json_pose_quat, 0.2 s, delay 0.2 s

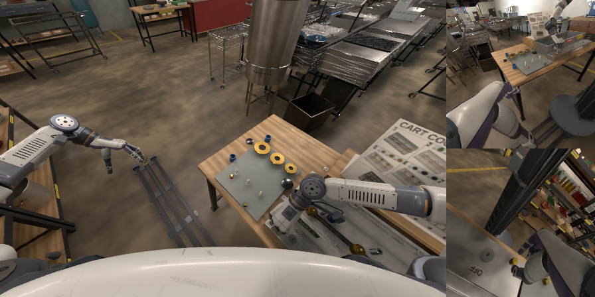R 240 -217 888, 0 0 -100, -67 74 0, 15, tips 15 26 124, 15 68 125, 6 43 74, -10 40 66, -21 39 59. L 442 391 1012, -44 -23 -87, -47 88 0, 96, tips 15 12 123, 21 -106 124, 4 -106 125, -13 -107 122, -28 -104 102. Base. Head 0 52. Camera 125 0 1525, 62 0 -79, 0 -100 0
{"right": {"position": [0.240, -0.217, 0.888], "rotation": [0.002, -0.360, 0.933, 0.000], "gripper": 0.015, "thumb": [0.015, 0.026, 0.124], "index": [0.015, 0.068, 0.125], "middle": [0.006, 0.043, 0.074], "ring": [-0.010, 0.040, 0.066], "little": [-0.021, 0.039, 0.059]}, "left": {"position": [0.442, 0.391, 1.012], "rotation": [0.249, 0.235, -0.937, 0.062], "gripper": 0.096, "thumb": [0.015, 0.012, 0.123], "index": [0.021, -0.106, 0.124], "middle": [0.004, -0.106, 0.125], "ring": [-0.013, -0.107, 0.122], "little": [-0.028, -0.104, 0.102]}, "base": [0.000, 0.000, 0.000], "head": [-0.001, 0.907]}

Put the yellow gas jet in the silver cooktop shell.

{"right": {"position": [0.240, -0.217, 0.867], "rotation": [0.003, -0.362, 0.932, 0.002], "gripper": 0.002, "thumb": [0.015, 0.034, 0.125], "index": [0.016, 0.059, 0.125], "middle": [0.006, 0.044, 0.074]}}
